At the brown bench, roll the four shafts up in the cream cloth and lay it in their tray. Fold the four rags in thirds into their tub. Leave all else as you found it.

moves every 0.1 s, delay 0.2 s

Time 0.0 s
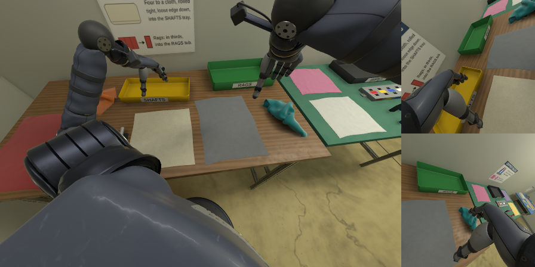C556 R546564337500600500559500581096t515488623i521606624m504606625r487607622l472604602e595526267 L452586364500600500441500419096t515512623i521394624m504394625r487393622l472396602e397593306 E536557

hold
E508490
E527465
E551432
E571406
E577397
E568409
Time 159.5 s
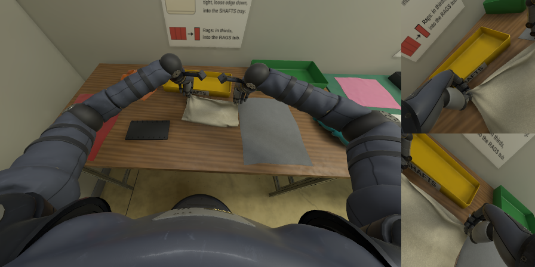C558 R539614366498600493509507599000t515548621i518560626m503555625r487551622l473552609e605571298 L484614376499600494473493404000t517452620i517440626m504447623r487450622l472448610e412579311 E503558

R501504504502500499500 L501504505502500500500
R500504504502500500500 L501503504502500500500
R501503504502500500500 L501503504502500499500
R501503504502500500500 L501503504502500499500
R501503504502501499500 L500504505502500500500
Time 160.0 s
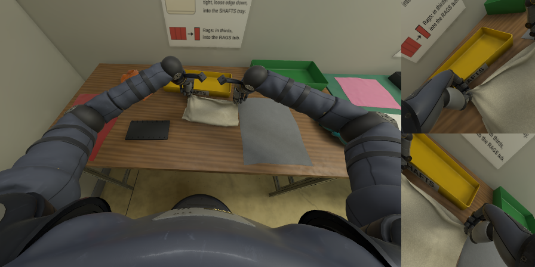C558 R540616368499600497509503600000t515548621i518560626m503555625r487551622l473552609e605572298 L485616379500600497473497404000t517452620i517440626m504447623r487450622l472448610e413580311 E503558

R501504505502501499500e500498501 L501503505502500500500
R501504505502500500500 L501503504502500499500
R501503503502500500500 L500504502502500499500
R500503500502500500500 L500504501502500500500
R500504499503500500500 L500504500503500500500m501505498
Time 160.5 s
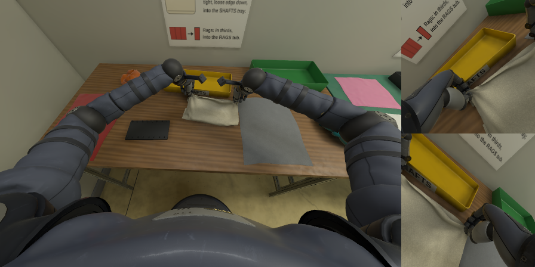C558 R540618371500600500510500599000t515548621i518560626m503555625r487551622l473552609e604572298 L485618381501600500473500404000t516452620i517440626m504447623r487450622l472448610e413581310 E503558

R500504500503500499500 L500504500
R500504500502500499500 L500505500502500499500
R499503501502500500500 L500504501502500499500t502481490i503520493
R500503501t503514493i502484494m501496497r500502500l499503500 L500503502t501488495i503517494m500501499r500497500l500497500
R501501502t501499500i502492497m501500499r500506500l499506500 L500501502t499503501i503508497m500496500r500493500l499493500
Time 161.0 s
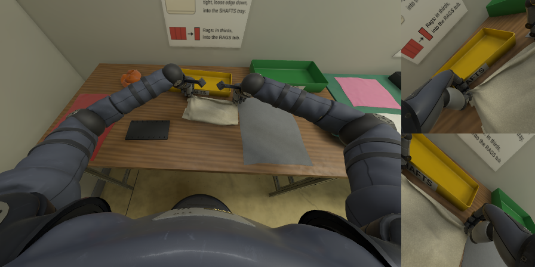C558 R540620371500600505510495599000t515548621i518560626m503555625r487551622l473552609e605573297 L485620381501600505473505404000t517452620i518440626m504448624r487450622l472448610e412583309 E503558

R501500503t500480503i502507499m501512500r500516500l499515500 L501501503t497522504i501493499m500489501r500480501l500486500
R500500504t499486503i501500499m500505500r500507500l500507500 L501500504t496515504i501501499m500492502r500493500l500495500
R500500504t499480502i501510500m500511500r500511500l500509500 L501500503t497520502i500491500m500489501r500492499l501491500
R500499503t500493500i501503500m500503500r500503500l501504500 L501499502t499506500i500498500m500491501r500499499l501496500
R500495500t500489500i500511500m500511500r500510500l500511500 L501495500t500511500i500489500m500483500r500491500l501491500
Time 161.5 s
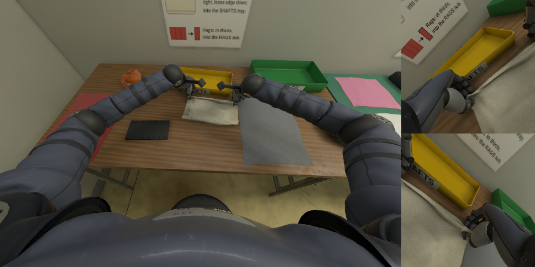C558 R541620372500600505510495599017t515531624i521562625m504563625r487563622l472564609e604573298 L486620382501600505473505404016t515469625i521437625m504439625r487437622l472437610e413583309 E503558

R499491497t500498500i500503500m500503500r500504500l501505500 L500491498t500501500i500497500m500490501r500497500l500496499e498493502
R499489496t500490500i500510500m500510500r500511500l500511500 L499489496t500509500i500490500m500484499r500490500l500490500
R499489496t500496500i500503500m500503500r500504500l500504500 L500489496t500503500i500497500m500494500r500496500l500494500
R499489496t500489500i500511500m500511500r500511500l500511500 L500490496t500512500i500489500m500493500r500488500l500488500
R498490497t500490500i500510500m500510500r500510500l501509500 L500490496t500511500i500490500m500497500r500489500l500490500
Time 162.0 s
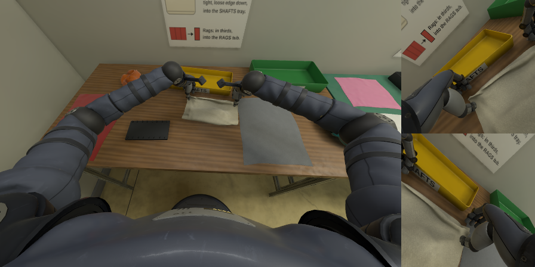C558 R540616371500600505510495599040t515519624i521574625m504575625r487575622l472577609e605572298 L486616381501600505473505404043t515480624i521426625m504419625r487426622l473424610e412581310 E503558

R499494498 Lm500497500
Rl500503500 L500497499l500496500
hold
R500500500
R499500499t500497500i500502500m500502500r500502500l500502500 L500500499t500502500i500497500m500498500r500498500l500498500
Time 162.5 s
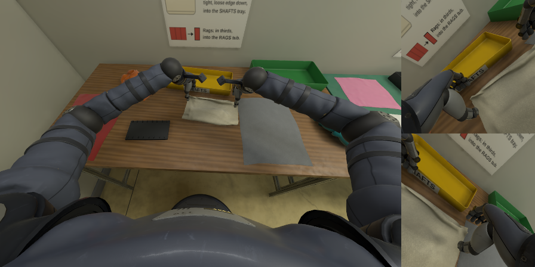C558 R540614370500600505510495599060t515510624i521584625m504584625r487585622l472587609e605571298 L486614380501600505473505404060t515491624i521416625m504415625r487415622l472413610e412580310 E503558

R494499492500499501500 L501500491500501499500
R489499485500497503500t500497500i500503500m500503500r500503500l500503499 L503500483499502497500t500504500i500496500m500497500r500497500l500497499
R487499482501497504500t500497500i500503500m500503500r500503500l500502499 L504499478499503496500m500497500r500497500
R487499481501497505500t500497500i500504500m500503500r500503500l500503499 L504498478499503495500t500504500i500497500m500496500r500496500l500497499
R488499482500497505500t500496500i500504500m500504500r500503500 L504498479499503495500t500503500i500497500l500497499
R487499482500497504500r500503500 L504499479499503496500t500504500i500496500m500496500r500496500l500497499
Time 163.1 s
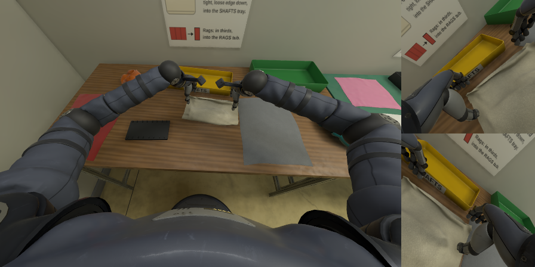C558 R535613364496600506507494600067t515506624i521588625m504588625r487589622l472590609e607573296 L487613373506600504470505405067t515494624i521412625m504412625r487411622l472410609e408582307 E503558

R486499482501497504500t500496500i500503500m500504500r500504500l500503499e504500497 L504500479499503496500t500504500i500496500l500497499
R487499482501497505500i500503500e504501496 L504500478498503495500t500504500i500496500m500496500r500496500l500497499
R487499482500497505500t500496500i500504500m500504500r500504500l500504498 L503499478498503495500t500504500i500497500m500497500r500497500l500497499
R487499482500497504500 L504499479499503496500t500504500i500496500m500496500r500496500l500497499
R487500482500497504500t500496500i500504500m500504500r501504500l500504498 L504499479499503496500m500496500r500497500l500497499e491501493
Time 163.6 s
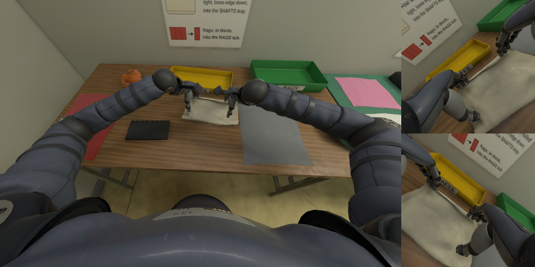C558 R528613355487599507502493600078t515501624i521593625m504593625r487594622l472595607e609574294 L490613362515599501466506406079t515500624i521406626m504406625r487406622l472405607e402585303 E503558

R489500483500497504500 L503499481498503496500
R493499489500498503500r500502500 L502500488m500499500
L501500495
hold
hold
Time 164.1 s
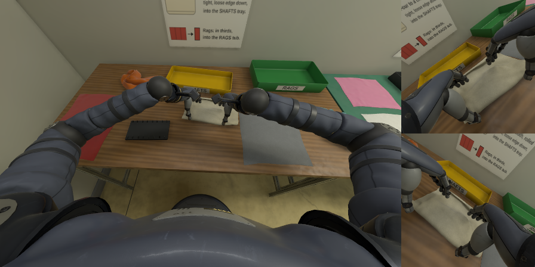C558 R523612347481598506498493600087t515496624i521598625m504597625r488598622l473596607e609576293 L492612353520598499462507408086t514503624i521403626m504402625r487403622l472403606e399586300 E503558

R499503502t500497500i500503500m500503500r500503500l500504498 L501503502
R498506504m500504500l500505498 L503506502
R498508506499500500500t500495500i500504500m500505500r500505500l499506497 L503508502
R499508506 L503508503
R499508506t501496499i499504499m501505500r500505500l500504498 L503508503
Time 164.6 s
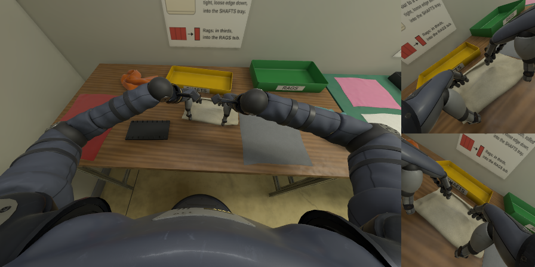C558 R522614348480598506498494600093t515493624i522601625m504600625r487601622l473599605e608577293 L492614353520598498462507408086t514503624i521403626m504402625r487402622l472403606e400587300 E503558

R498507505l500502499 L503507502
R498506503i500502499m500502500 L502506501
R499505501t500499500 L501505500
R500504500 L501505499
R500504500 L501504499
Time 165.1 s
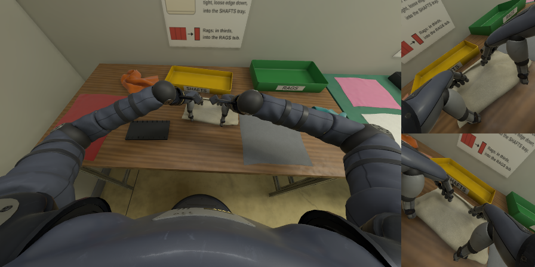C558 R521618351480598505498494600096t515488623i521605624m504606625r487606622l472604603e607579293 L494618355520598498462506408086t514503624i521403626m504402625r487402622l472403606e402588300 E503558

R499504500 L500504500
R499504500 L500504500
R499504500 L500504500
R500504500t500502501i500498501m500498500r500497500l500499501 L501504500r500501500l500501500
R500503499 Lt501495501i500502500m500502500l500501500
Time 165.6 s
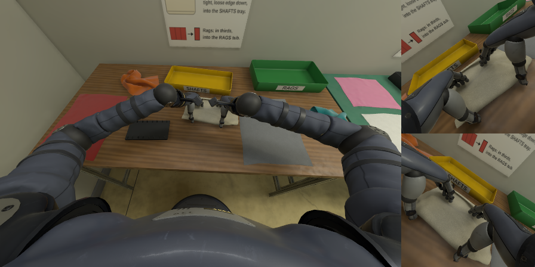C558 R521620351480598505498494600096t515488623i521605624m504606625r487606622l472604603e607580293 L494620354520598498462506408086t514503624i521403626m504402625r487402622l472403606e402589300 E503558

R500501497t500504501i500496501m500495500r500497500l500498501 L500501499t501498500i500503500m500503500r500502500
R499500496t500505501i500494501m500498500r500497500l500498501 L500500498t501496500i500501500m500501500
R499500497501500500500i500496500m500496500l500499500 Lt500491501i500503501m500502501r500502500l499498499
R499500497t500504501i500499501m500499501r500493500l500495503 L500501499501500499500t500486501i499506501m500504500
R500500497t500508502i500497501m500497501r500493500l500495503 L499501499t500490501i500505501r500503500l499498500
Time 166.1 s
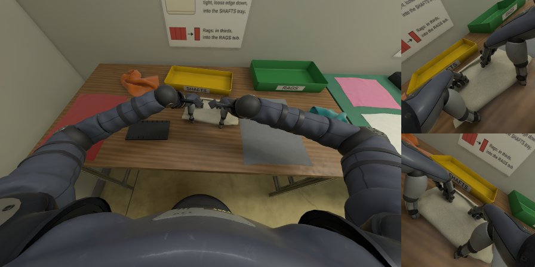C558 R521621350480598506498494600092t515494624i521599626m504602625r487602622l472601604e607581292 L494621354520598498462506408081t515500625i521405626m504404625r487404622l473407608e402590299 E503558

R500500497t500513501i500494501m500496500 L499501499t500490500i500505500m500503500r500505500l499500500
R500500497501500500500t500509501i500494501m500497500 L500501499t500490500i500504500m500503500r500506500l500502501
R499501498t500510501i500498500m500497500 L500501499501500500500t500490499i500505499m500503500r500505500l500503501
R499501498t500507501i500501499 Lt500491499i500505500m500504500r500504500l500504501
R499502497i500502499 Li500506500m500504500r500504500l500505501
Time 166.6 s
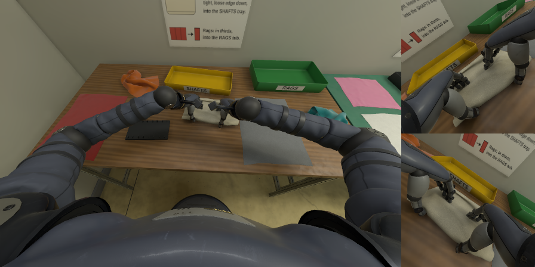C558 R520621348480598507498492600075t515504626i521590628m504597626r487595622l472595607e607581292 L494621353521598499462507408064t515489625i521411626m504410625r487411622l472409608e401590299 E503558

R499502497501500500500i500503498 L500501500t500495500i500506500m500504500r500505500l500505500
Lt500497500r500505500l500504500
Lt500499500i500504500
Rt501503500i500500499m500499500r500499500l500499500 Lt500500499m500502500
Rt501504499i500499500m500498500r500498500 Li500502500m500501500
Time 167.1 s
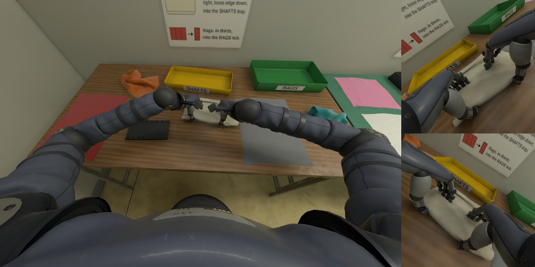C558 R520620347480598507498492600070t515508627i521590627m504596626r487595622l472595607e607581292 L494621353521598500462508408061t515489625i521412626m504413625r487416622l473416609e401590299 E503558

Lt499500500
Rt501505499i500498500m500498500r500498500l500501500 Lm500501500r500502500l500501500
Rt501506500i500497500m500497500r500497500l499501500
Rt501506499i500496499m500496499r500496500l499500500
Rt500507499i500495499l500498501
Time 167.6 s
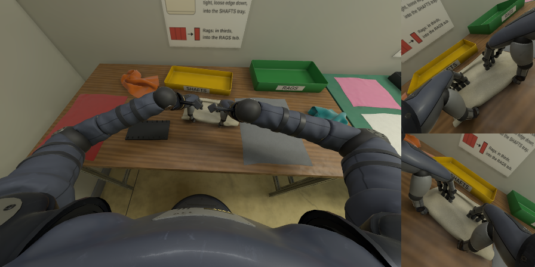C558 R520621347480598507498492600067t515510626i521590627m504593626r487592622l473592608e607581292 L494621353521598500462508408063t516491625i521413626m504414625r487418622l472417609e401590299 E503558

Rt500508499i500494500m500497500r500497500l500497501
Ri500493500m500496500r500495500l500495501
Rt500505499i500494500r500495500l500495500 Lt499500500
Rt500503499i500495500r500496500l500498499
Rt500502499r500497500l500500499
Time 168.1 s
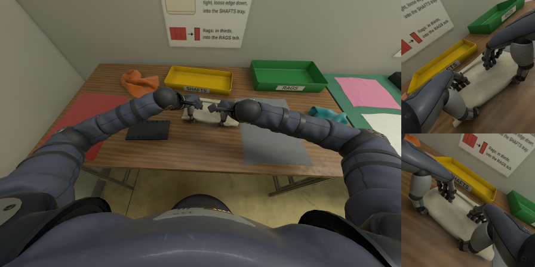C558 R520621347480598508498492600063t515510625i521589626m504588625r487586622l473585610e607581292 L494621353521598500462508408063t516491625i521413626m504414625r487418622l472417609e401590299 E503558

Rt500502500i500495500r500497500l500499498
Rt500502500m500499500
Rt500501500i500496500
hold
hold
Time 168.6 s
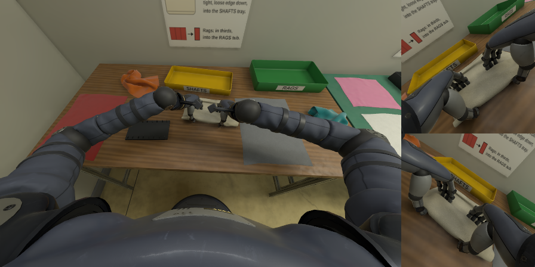C558 R520621347480598508498492600064t516509624i521588625m504586625r487581622l473583609e607581292 L494621353521598500462508408063t516492625i521413626m504414625r487418622l472417609e401590299 E503558

Rt500501500
Rr500499500
hold
Rt499500500i500497500
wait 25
R500501499501500500500 L499501498501500500500
R500500498502500499500t500502500i500495500m500497500r500503500l500503500 L499501497502500500500t499498500i500503500m500502500r500498500l500497500
R500501497502500499500t500510500m500498500r500501500l500501500 L499501497503500499500t500495500i500502500r500501500l500499500
R499501497502500500500t500520498i500490500m500495500 L499501497t500485499i500507500m500505500
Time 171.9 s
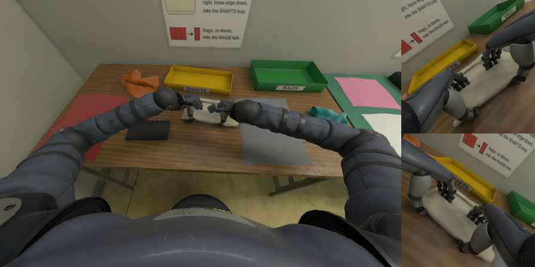C558 R520621347481598509498491600063t516509624i521588625m504586625r488581622l473583609e607581291 L494621352521598501462509408062t515491625i521413626m504415625r487418622l472417609e401590298 E503558

R499501496502500500500t501529495i500485499m500493499l500498500 L499501497502500500500t501475496i499513499m500508498l500502500
R499501496502500499500m500492499r500499500e501499500 L500502497502500500500t501473496i499514499m500509499r500502500l500502500
R500503497502500499500t501520497i500487500r500497500l500498500 L499502497502500500500i499514499m500510499r500504500l500503500
R500507497501500499500t500510499i499491500m500490500r500494500l500495500 L498505498501500500500t501481496i500514499m500511499r500507500l500506500
R500501499502500500500t500505500i500492500m500492500r500491500l500491500 L499501499502500499500t501489497i500512498m500511499r500511500l500510500
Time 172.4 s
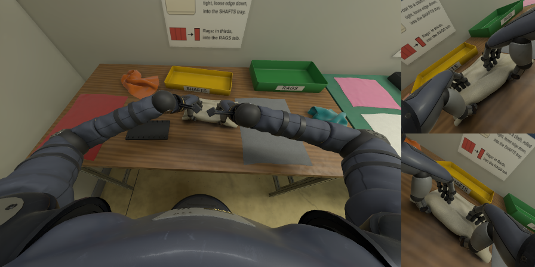C558 R520621345482597513498486599031t516532621i521576625m504580624r488581622l473582609e607582291 L494621351522598505462513408030t516468622i520425625m504422625r487420622l472418609e399591297 E503558

R499500497i500492499m500493500 L500501497502500499500t500495499i500510499m500507500l500509500
R499501497502500499500t499501500i500494499r500494500l500494500 L500502496502500500500t499501500i500506499r500507500l500507500
R500501498i500496500m500497500r500495500l500495500 L500503498502500500500t499504501i500502500m500503500r500505500l500505500
Rt500500501i500498500m500497500r500495500l500496500 Lt499502501i500501500m500503500r500505500l500504500
L500499499t500499501i500502500
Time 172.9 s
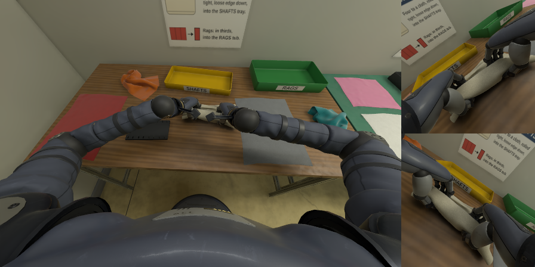C558 R520621344483597517498483598022t516533622i521570624m504571624r488570622l473572609e607583290 L493621350523597509462517409019t516466621i521432624m504432624r487432622l472430609e398592295 E503558

Rt500502500i500498500m500498500r500498500l500498500 Lt500501501i500500501m500501500l500502500
Rt499500500r500498500l500497500 Lt500503501r500502500l500502500
Rt499498500r500498500 Lm500501501l500503500
Rt499497501 Li500501500r500502500
Rt500498501r500499500
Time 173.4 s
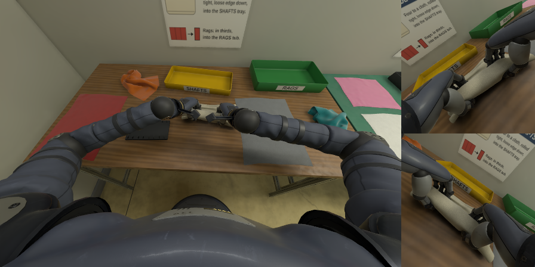C558 R520621344483597517498483598021t516533623i521568625m504568624r488566622l473567609e608583290 L493621350523597509462518409021t516469623i521432625m504434625r487436622l472434609e398593294 E503558

hold
Rl500499500
Ri500501500r500499500 Lt499501501
Rt500499500 Li500499500r500501500
Ll500501500
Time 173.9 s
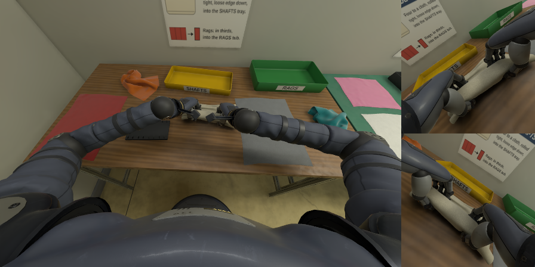C558 R520621344483597517498483598023t515530624i521568625m504568624r488565622l472566609e608583290 L493621350523597509462518409022t516470623i520433625m504435625r487438622l472436609e398593294 E503558

Rt500499500 Li501500500
Rt500499500
Lt500499500m500501500
Rt500505499i500498500m500499500 Lt500495499i500503500m500502500
R500500501t501510498i500495499m500498500 Lt500494498i499504499m500502499r500501500
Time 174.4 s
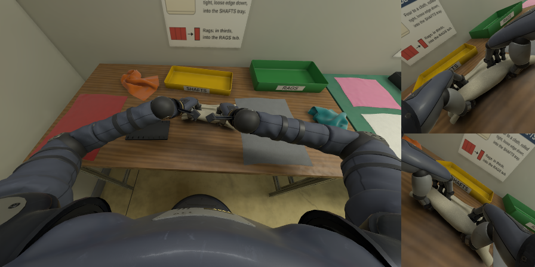C558 R520621344483597517498483598026t515528624i521569625m504568624r488564622l472566609e608583290 L493621350523597509462518409023t515471624i521432625m504435625r487438622l472437609e398593294 E503558

Rt501511497m500497500 Lt501489497i499507499m500503499l500501500
R500500501i500495499 L499500499499500500500m500503499
R500498501t500505499r500499500l500499500 L499498498i500505499
R500496500499500500500m500499500 L500496499t500494499m500502500r500501500l500501500
R500495499i500496500 L500495499499500500500i500505499
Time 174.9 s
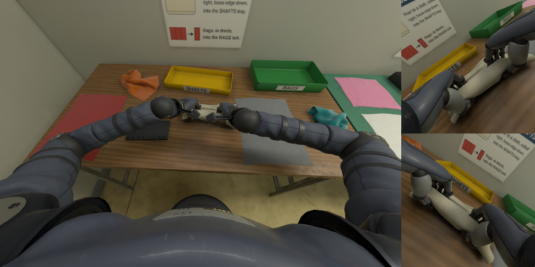C558 R520621344483597517498483598014t516537622i521566624m504565624r488564622l472566609e607583290 L493621349523597509462517409013t516464623i521435625m504438625r487439622l472438609e398592294 E503558

R499494499499500501500t500504499m500498500r500499500l500499500 L500494499m500502500r500501500
R499494498i500496499r500498500l500498500 L500494498499500501500t500494498i500505499m500502499r500502500l501502500
R500494498499500500500i500496499m500498500 L500494498i500505499m500502499
R500494499t500504499l500498500 L500494498t500494498i500505499
R500494499t500507498i500495499 L500494499499501500500
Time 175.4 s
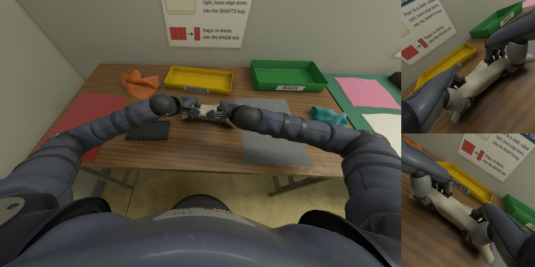C558 R519618344482597515498484599011t516538622i521564625m504563624r488562622l472564609e608582291 L493618349522597507462515409008t516462622i521437625m504440624r487441622l472439609e398591295 E503558

R500494499499499500500t501510497i499494498m500498499r500499500 L499494499m500501500
R500494499t501512496i499492498m500497499 L499494499499500500500t501493498i500505499m500502500
R500495498t501514495i499490498m500497499 L500495499t500495499i500504499m500501500r500501500
R500495498499500500500t501514494i500490497m500497499l500499500 L500495499t500498500l500501500
R500496499t501515494i500488497m500497499r500499500 L500496499t500500501i500502500r500502500l500502500
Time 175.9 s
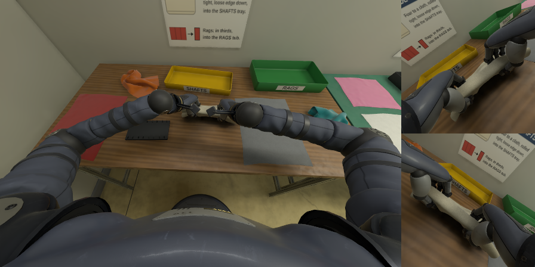C558 R519615343482597513497486599005t517542621i520563624m504560623r488560622l472562609e608580292 L493615348522597506462514409002t516458621i521440624m504442624r487442622l473440609e398590296 E503558

Rl500499500 Lt500500501i500501500m500500501
Rr500499500 Lt500499500
Rm500499500r500498500l500499500 Lm500501500r500501500l500501500
Rt501513495 Lm500501500r500501500l500501500
Rt501512495i500488497 Lt500498500
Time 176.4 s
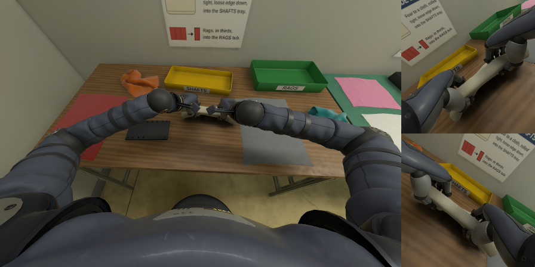C558 R520614343482598513498487599003t517543621i521564625m504557623r488559622l472561609e607580292 L493615348522597506462514409006t516462623i521440625m504442625r487444622l473442609e398590297 E503558

Lt499499500i500502500
Rt500508497i500490498m500501501l500499500 Lt499499500i500501500
Lt500499500r500501500l500501500
Lt500499500
Lt500499500
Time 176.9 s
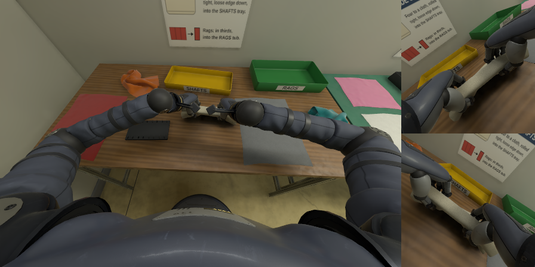C558 R519614343482598513498487599004t517542621i521564625m504558624r488558622l472560609e607580292 L493615348522597506462514409008t516464624i521439625m504443625r487445622l473443609e398590297 E503558

Rt500508498i499490498 Lt500499500
Rt500506498i499491498 Lt499500500i500501500m500499501
R499496498501499500500 L499496498
R498492496t500507498 L498492495500499500500
R498489495501498500500t500506498i500492498 L497489493m500501500r500501500e496493502
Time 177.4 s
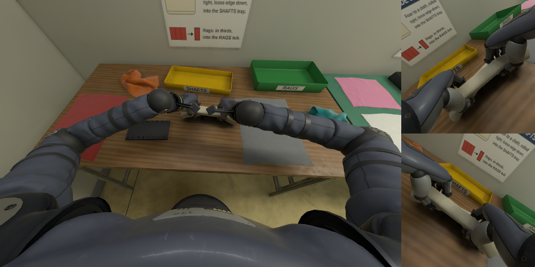C558 R519614343482597513497486599006t517541622i520564625m504558624r488558622l472560609e607580292 L493614348522597506462514409011t515466625i521439625m504442625r487446622l473444609e398589296 E503558

R498488494501498500500 L497488493501499500500
R498488494501498500500m500501500e501492503 L497487493501498500500l500501500
R498488494 L497488493
R498488494501498500500 L498488493501499500500
R497488495t500508498 L498488493501499500500
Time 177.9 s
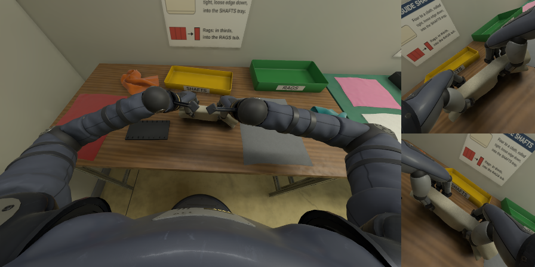C558 R518608340481597514495485599006t517540622i520564625m504559624r488558622l472560609e608577293 L491608344522597508465515408011t515466625i521439625m504443625r487447622l473445609e396587297 E503558

R497489494501498499500t500509497i500492498m500499500 L497488493501499500500
R497489494i500491498 L497488493501499500500
R497488494501498500500 L497488493501498500500
R497488494501498500500t500508497i500492498 L497488493
R497488494501498500500t500507498 L497488492500498500500
